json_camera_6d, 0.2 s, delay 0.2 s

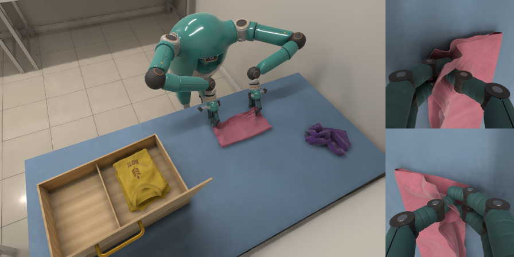R 129 -22 1248, 20 89 41, -35 -33 88, 0, tips 0 -2 141, 12 5 145, -12 4 144. L 376 -93 1315, 17 90 39, 34 32 -88, 0, tips 0 1 141, 12 -5 144, -12 -5 145. Base. Camera 1030, 5 -57 -82
{"right": {"position": [0.129, -0.022, 1.248], "rotation": [-0.917, 0.316, -0.244, -0.347, -0.330, 0.878], "gripper": 0.000, "thumb": [0.000, -0.002, 0.141], "index": [0.012, 0.005, 0.145], "middle": [-0.012, 0.004, 0.144]}, "left": {"position": [0.376, -0.093, 1.315], "rotation": [0.925, -0.281, 0.255, 0.341, 0.322, -0.883], "gripper": 0.000, "thumb": [0.000, 0.001, 0.141], "index": [0.012, -0.005, 0.144], "middle": [-0.012, -0.005, 0.145]}, "base": [0.000, 0.000, 0.000]}

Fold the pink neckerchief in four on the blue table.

{"right": {"position": [0.128, -0.022, 1.251], "rotation": [-0.917, 0.319, -0.241, -0.342, -0.315, 0.885], "gripper": 0.000, "thumb": [0.000, 0.018, 0.129], "index": [0.012, -0.014, 0.135], "middle": [-0.012, -0.013, 0.135]}, "left": {"position": [0.375, -0.092, 1.317], "rotation": [0.925, -0.281, 0.256, 0.340, 0.309, -0.888], "gripper": 0.000, "thumb": [0.000, -0.017, 0.129], "index": [0.012, 0.012, 0.135], "middle": [-0.012, 0.014, 0.134]}, "base": [0.000, 0.000, 0.000]}
